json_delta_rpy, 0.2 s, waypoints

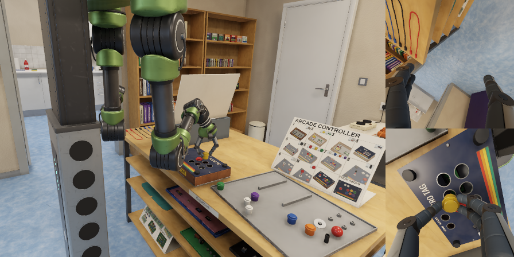R 458 22 908, 1 3 -100, -92 40 0, 25, tips 0 -21 145, 12 21 146, -12 21 146. L 166 596 940, 16 53 -83, -85 -36 -39, 126, tips 0 75 145, 12 -74 147, -12 -74 147. Base. Camera -236 -837 1366, 55 78 -29, 82 -57 4

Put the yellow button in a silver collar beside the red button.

{"right": {"position": {"x": 0.2, "y": -2.6, "z": -7.5}, "rotation": {"roll": 7.8, "pitch": -2.8, "yaw": -0.2}, "grip": 0.08, "thumb": {"thumb_x": 0.0, "thumb_y": 10.5, "thumb_z": -3.4}, "index": {"index_x": 0.0, "index_y": -8.6, "index_z": -2.7}, "middle": {"middle_x": 0.0, "middle_y": -9.6, "middle_z": -3.4}}, "left": {"position": {"x": -0.1, "y": -0.3, "z": 0.2}, "rotation": {"roll": 0.1, "pitch": 0.0, "yaw": 0.0}}, "base": {"forward": 0.1, "left": 0.0, "turn_left": 0.0}}
